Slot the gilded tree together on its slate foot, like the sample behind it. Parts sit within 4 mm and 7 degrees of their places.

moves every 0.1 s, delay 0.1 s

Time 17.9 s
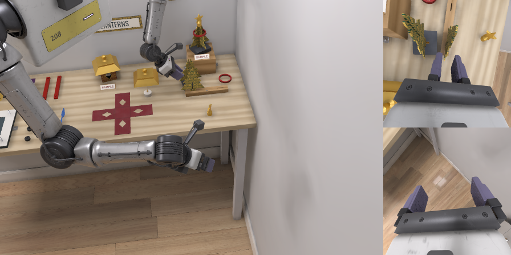C546 R494744449537581545586488450094e398718445 L475786609564576507512499401023e460678640

hold
hold
L500500500
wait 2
L506508501
L511516501501500500500
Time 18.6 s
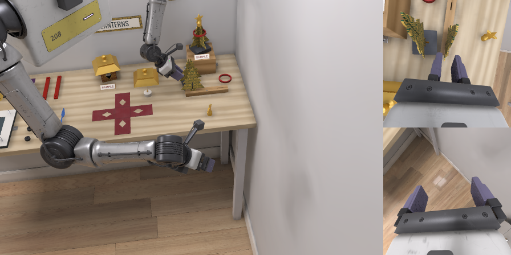C546 R494744449537581545586488450094e398718445 L475787609564577507512499401023e460678640

L515521501
L514522501
L512519502
L508514501
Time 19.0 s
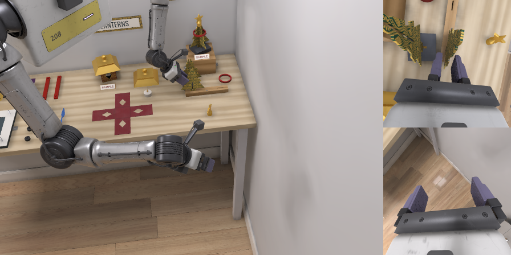C546 R494744449537581545586488450094e398718445 L481795610564576508512500401023e459684637

L504507500
hold
hold
L499500500500500501477
hold
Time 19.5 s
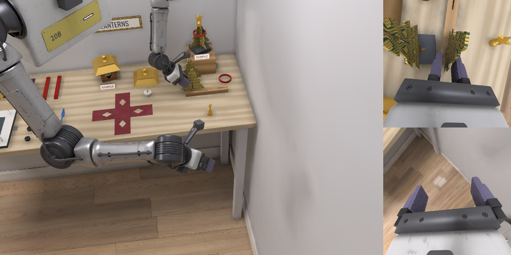C546 R494744449537581545586488450094e398718445 L483798610564577508512500401023e459686635

L500500500
hold
hold
hold
